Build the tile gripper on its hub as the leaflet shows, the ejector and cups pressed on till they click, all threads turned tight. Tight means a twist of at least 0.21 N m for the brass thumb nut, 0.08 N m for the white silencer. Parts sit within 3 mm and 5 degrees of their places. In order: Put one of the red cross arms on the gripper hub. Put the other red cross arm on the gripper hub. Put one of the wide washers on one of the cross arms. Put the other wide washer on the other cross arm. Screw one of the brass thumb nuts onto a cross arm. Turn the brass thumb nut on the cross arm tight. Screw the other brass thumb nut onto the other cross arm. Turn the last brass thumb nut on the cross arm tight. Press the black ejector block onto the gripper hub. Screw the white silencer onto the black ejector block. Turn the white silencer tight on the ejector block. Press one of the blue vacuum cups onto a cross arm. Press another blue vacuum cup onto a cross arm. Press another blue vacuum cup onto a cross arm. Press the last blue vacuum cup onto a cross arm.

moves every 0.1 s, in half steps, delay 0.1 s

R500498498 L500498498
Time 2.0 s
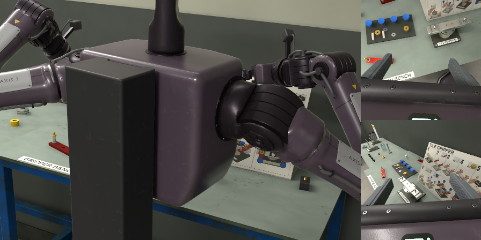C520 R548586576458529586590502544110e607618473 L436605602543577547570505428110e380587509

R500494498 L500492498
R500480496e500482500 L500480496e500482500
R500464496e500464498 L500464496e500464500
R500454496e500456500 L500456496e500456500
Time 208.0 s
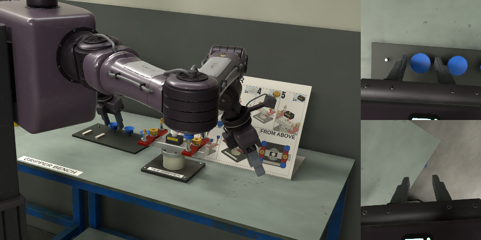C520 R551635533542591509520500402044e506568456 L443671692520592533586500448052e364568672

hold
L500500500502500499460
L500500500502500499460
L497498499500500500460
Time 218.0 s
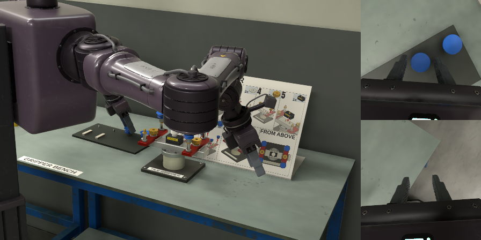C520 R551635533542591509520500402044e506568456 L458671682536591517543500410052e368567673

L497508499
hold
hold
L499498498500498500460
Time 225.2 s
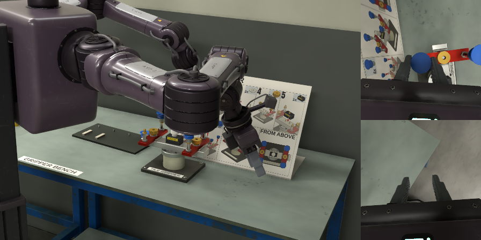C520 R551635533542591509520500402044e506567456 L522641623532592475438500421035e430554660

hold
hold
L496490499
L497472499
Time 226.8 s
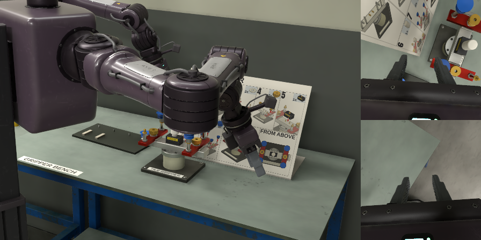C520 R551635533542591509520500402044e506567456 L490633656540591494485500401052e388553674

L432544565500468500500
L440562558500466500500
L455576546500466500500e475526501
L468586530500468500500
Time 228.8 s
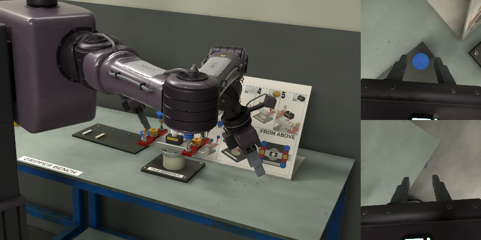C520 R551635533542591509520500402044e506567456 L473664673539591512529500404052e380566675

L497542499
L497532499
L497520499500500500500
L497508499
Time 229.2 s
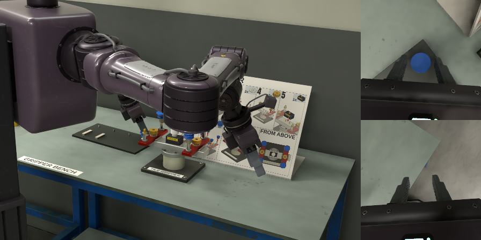C520 R551635533542591509520500402044e506567456 L473672673539591512529500404052e382569675

hold
hold
L500498500500500500460
L500498500500500500460
L497498499500500500460
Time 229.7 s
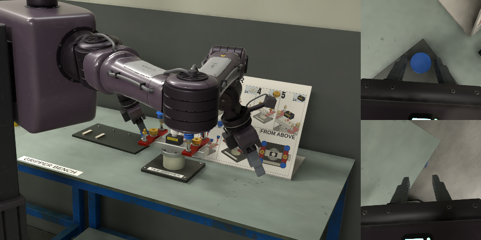C520 R551635533542591509520500402044e506567456 L473672673539592512529500404052e383569675

L497498499
hold
L498500501500500500460
L498500501500500500490
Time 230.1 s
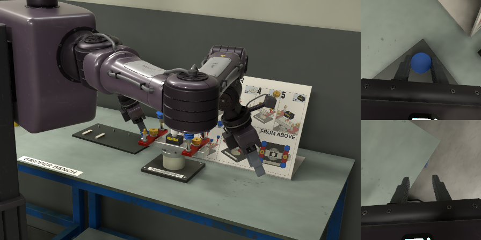C520 R551635533542591509520500402044e506567456 L473672673539592512529500404036e382569675

L497500499500500500490
L497500499500500500490
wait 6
L497484499e503488501
L499468498500498500500
L500446494500490500500
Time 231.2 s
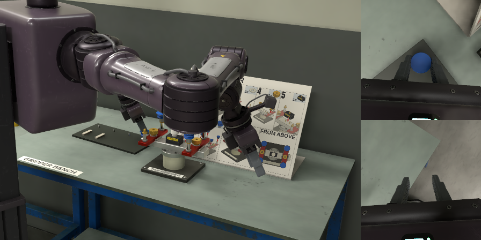C520 R551635533542591509520500402044e506568456 L473669673539592512529500404035e382567675

L498430482500480500500
L502428457500474500500
L503438431500470500500
L506448415500470500500
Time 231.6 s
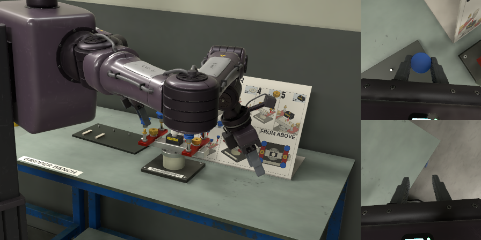C520 R551634533542590509520500402044e506568456 L474654664536591518546500411035e383562675

L506454409501472502500e583474496
L505458407501472502500e596470489
L505458409500472500500e603468480
L503458408500474500500e615444461
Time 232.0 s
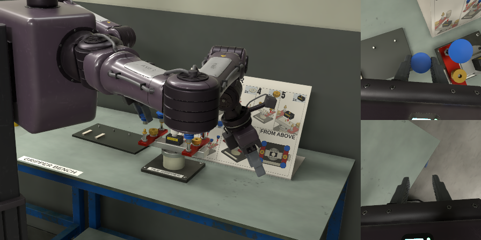C520 R551635533542591509520500402044e506567456 L475645644531591526564500423035e402556673

L504456405500474500500e621416440
L503458408501472502500e614408421
L500460411501470502500e598410407
L499480426500472500500e577436413
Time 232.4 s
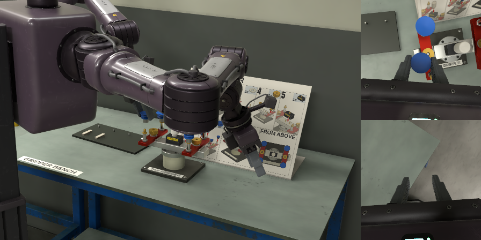C520 R551635533542591509520500402044e506567456 L477635624525591532578501438035e427537657

L497500446498476501500e557464428
L499512473498486501500e533484456
L497516492e516494479
L496510501e506498492
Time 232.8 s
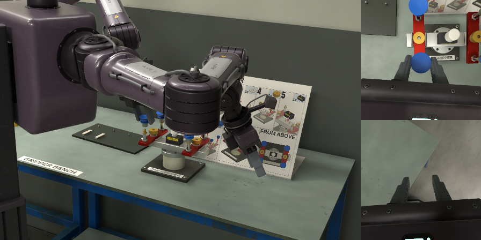C520 R551635533542591509520500402044e506567456 L477637616521591535585501447035e435532646

L498502501
hold
hold
L497502497e502496495
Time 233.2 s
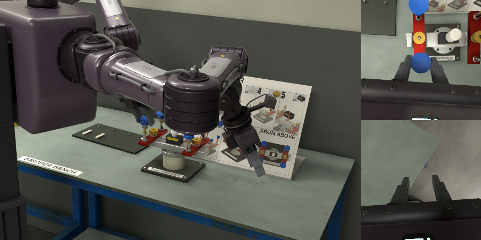C520 R551635533542591509520500402044e506567456 L477638616521592534585501447035e435532646

L495504498e505492490
L496506499e504490488
L498506501499500498500e502490489
L498506501
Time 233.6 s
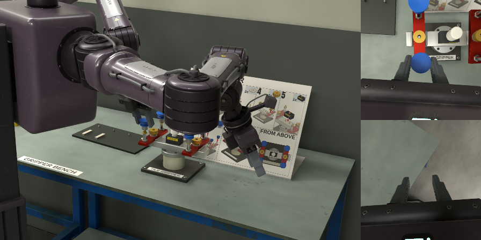C520 R551635533542591509520500402044e506567456 L477639616521591534585501447035e436529643

L498508501
hold
hold
L496502501
L496498501498500501500
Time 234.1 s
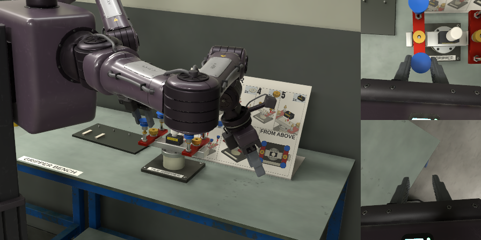C520 R551635533542591509520500402044e506567456 L477639616521591535585500447035e436529643

hold
L496502501
L496506499
L497506499
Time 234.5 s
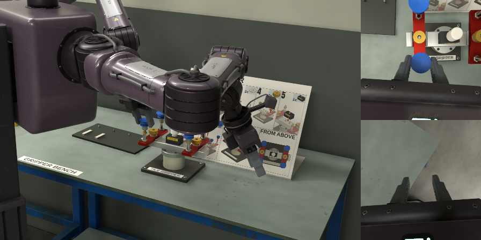C520 R551635533542591509520500402044e506567456 L476639616521592534585500447035e436529643

hold
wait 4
L496500499
hold
hold
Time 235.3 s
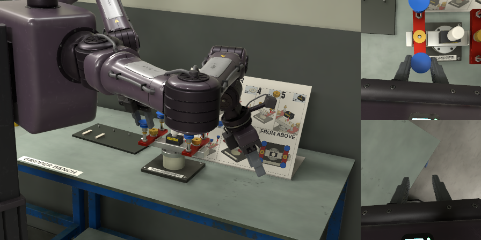C520 R551635533542591509520500402044e506567456 L476640616521591534585500447035e436530643

hold
L496508499
L496516499
L497520499
L496524499
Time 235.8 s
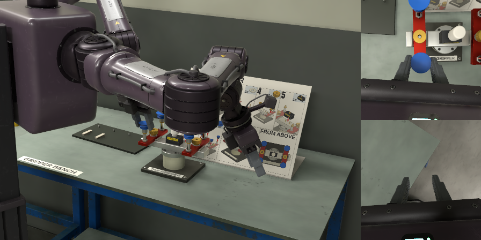C520 R551634533542590509520500402044e506567456 L477641616521591535585501447035e437531643

L496526499
L496524499
L495510498
L495496498
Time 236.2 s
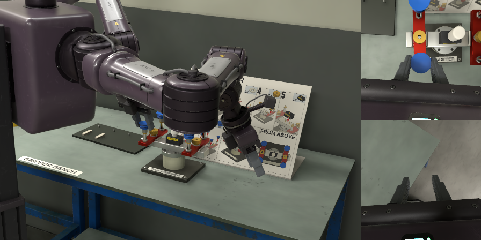C520 R551635533542591509520500402044e507567456 L477641616522591535585500447035e437531643

L495494498
hold
L496492499
hold
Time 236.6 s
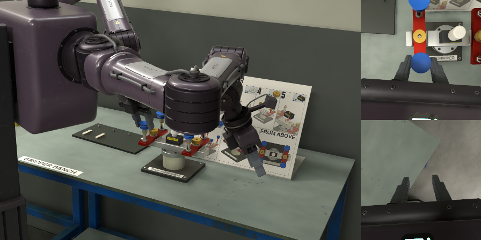C520 R551635533541591509520500402044e506568456 L477641616521592534585500447035e437531643

L496492499500500500517
hold
hold
hold
hold
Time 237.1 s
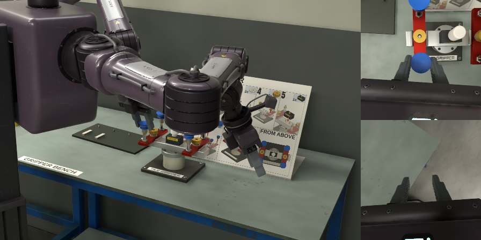C520 R551634533542591509520500402044e506567456 L476640616521592534585500447049e436530644

hold
L498498501
L498482501
L496460499
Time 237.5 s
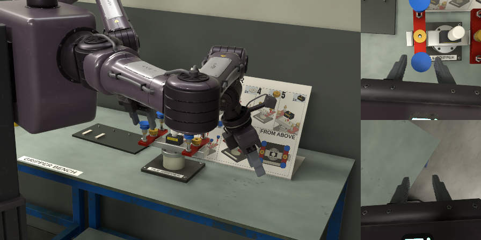C520 R551635533542591509520500402044e506567456 L476639616521592534585500447052e435529644

L489438498e465458498
L482422498e448430485
L473408497e434428488
L466406495e432446499
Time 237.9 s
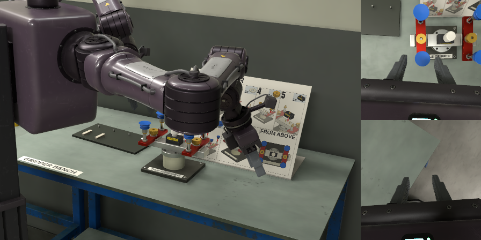C520 R551635533542591509520500402044e506567456 L473622616521592534585500447052e424516642

L471434496e447464500
L480470499e470478494
L489490500e489490493
Le499496498
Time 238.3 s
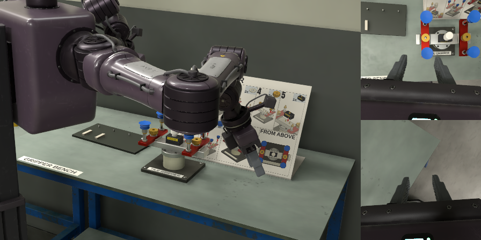C520 R551635533542591509520500402044e506568456 L469613615521592534585500447052e416511641

hold
hold
hold
hold
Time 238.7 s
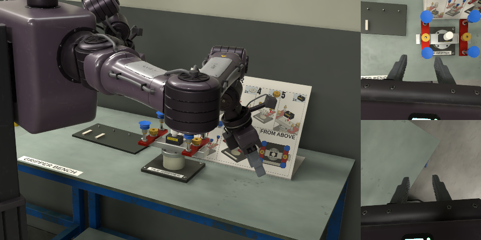C520 R551635533542591509520500402044e506567456 L469613615521592534585500447052e416511641

L496500501
hold
hold
hold
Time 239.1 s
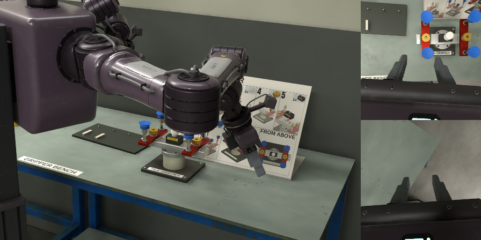C520 R551635533542591509520500402044e506567456 L469613615521592534585500447052e416511641

hold
hold
hold
hold
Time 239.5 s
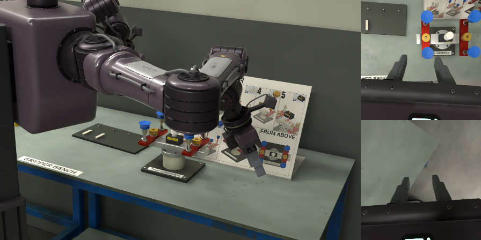C520 R551635533542591509520500402044e506567456 L469613615521592534585500447052e416511641

done
